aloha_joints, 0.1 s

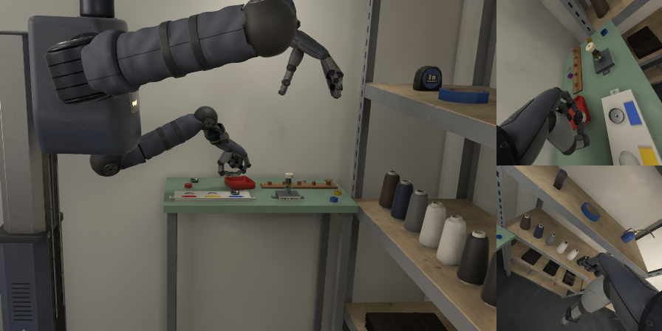R joints 105 17 -80 103 -110 97 -97, 509 14 379, 0 0 -100, 100 0 0, 96, tips 15 -12 123, 21 106 124, 4 106 125, -13 107 122, -28 104 102. L joints -17 18 29 125 11 -80 7, 362 470 51, -6 15 -99, -91 -42 -1, 13, tips 17 -27 106, 17 -67 108, 6 -44 68, -10 -41 61, -21 -40 55. Torso joints 787. Base. Camera 300 -1188 511, 6 97 -25, 100 -6 4
[-0.302, 0.322, 0.508, 2.189, 0.200, -1.401, 0.125, 0.14, 0.017, -0.027, 0.106, 0.017, -0.067, 0.108, 0.006, -0.044, 0.068, -0.010, -0.041, 0.061, -0.021, -0.040, 0.055, 1.833, 0.303, -1.401, 1.805, -1.917, 1.700, -1.693, 1.00, 0.015, -0.012, 0.123, 0.021, 0.106, 0.124, 0.004, 0.106, 0.125, -0.013, 0.107, 0.122, -0.028, 0.104, 0.102, 0.787, 0.000, 0.000, 0.000]

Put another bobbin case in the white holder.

[-0.414, 0.234, 0.469, 2.327, 0.099, -1.411, 0.208, 0.12, 0.018, -0.028, 0.106, 0.018, -0.064, 0.106, 0.006, -0.044, 0.068, -0.010, -0.041, 0.061, -0.021, -0.040, 0.056, 1.834, 0.302, -1.400, 1.804, -1.916, 1.701, -1.694, 1.00, 0.015, -0.012, 0.123, 0.021, 0.106, 0.124, 0.004, 0.106, 0.125, -0.013, 0.107, 0.122, -0.028, 0.104, 0.102, 0.787, 0.000, 0.000, 0.001]
